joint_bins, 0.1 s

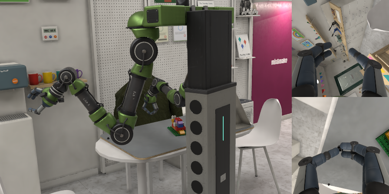R joints 23 25 79 25 -71 141, 644 -408 826, 1 0 -100, -96 -26 -1, 2, tips 0 -11 129, 12 8 131, -12 8 131. L joints 46 12 135 0 -107 -45, 491 550 1113, 91 28 -29, -39 38 -84, 43, tips 0 31 145, 12 -29 146, -12 -29 146. Torso joints 589. Base. Camera -913 1263 1422, 68 -71 -20, -73 -68 -4

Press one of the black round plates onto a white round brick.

133 119 144 126 124 133 1 128 128 128 128 128 128 128 128 128 128 128 128 128 128 128 87 128 128 128 128 128 128 128 128 128 128 128 128 128
